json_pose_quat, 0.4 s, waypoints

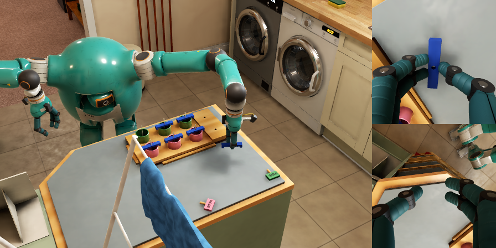R 379 -154 149, -7 6 -100, -86 50 9, 31, tips 0 -25 146, 12 24 147, -12 23 147. L 510 541 118, -4 1 -100, 100 -8 -4, 11, tips 0 14 145, 12 -14 146, -12 -14 146. Base. Camera 1636 280 1120, -78 6 -62, 9 100 -2
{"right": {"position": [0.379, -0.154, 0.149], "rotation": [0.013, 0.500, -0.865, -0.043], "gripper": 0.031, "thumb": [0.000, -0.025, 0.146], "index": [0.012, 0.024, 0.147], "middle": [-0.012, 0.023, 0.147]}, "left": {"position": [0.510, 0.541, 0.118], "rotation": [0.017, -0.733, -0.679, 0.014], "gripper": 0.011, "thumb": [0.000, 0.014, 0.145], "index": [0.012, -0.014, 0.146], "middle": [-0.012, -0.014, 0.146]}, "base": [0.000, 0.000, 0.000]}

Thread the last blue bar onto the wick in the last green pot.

{"right": {"gripper": 0.032, "middle": [-0.012, 0.024, 0.147]}, "left": {"position": [0.471, 0.448, 0.142], "rotation": [0.017, -0.685, -0.728, 0.020], "gripper": 0.000, "thumb": [0.000, 0.004, 0.141], "index": [0.012, -0.006, 0.143], "middle": [-0.012, -0.005, 0.143]}}
